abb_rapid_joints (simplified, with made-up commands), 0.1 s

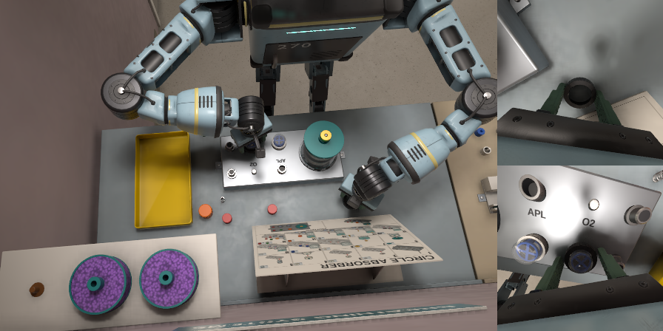R joints 109 50 -105 137 78 -80 62, 320 -190 64, 0 0 -100, 44 -90 0, 65. L joints 108 22 -109 88 -91 71 26, 510 103 14, 0 1 -100, 64 77 1, 54. Torso joints 458. Base. Camera 736 -205 1133, -31 0 -95, 7 100 -2
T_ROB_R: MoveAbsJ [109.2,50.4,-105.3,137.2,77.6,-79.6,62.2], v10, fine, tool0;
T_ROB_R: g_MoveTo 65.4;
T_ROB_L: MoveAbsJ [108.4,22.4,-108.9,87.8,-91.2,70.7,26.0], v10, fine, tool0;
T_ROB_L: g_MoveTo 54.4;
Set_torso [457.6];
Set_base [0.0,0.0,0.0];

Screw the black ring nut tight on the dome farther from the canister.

T_ROB_R: MoveAbsJ [110.1,50.2,-106.4,137.1,77.8,-78.8,35.2], v50, fine, tool0;
T_ROB_L: MoveAbsJ [108.4,22.4,-108.9,87.8,-91.2,70.6,26.0], v10, fine, tool0;
T_ROB_L: g_MoveTo 47.8;
Set_base [-0.2,0.0,0.0];
